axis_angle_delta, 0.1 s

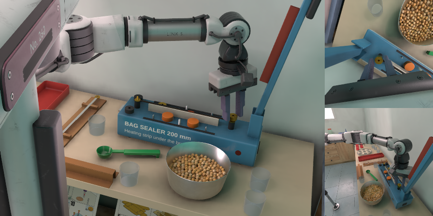R 674 -485 115, -3 -14 -99, -50 86 -11, 29. Base. Camera -300 -310 710, 85 0 -52, 4 -100 7

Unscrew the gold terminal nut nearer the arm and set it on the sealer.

position: 0.0 0.0 -0.1; rotation: -0.03 -0.14 -0.99 26.8
base: 0.0 0.0 0.0
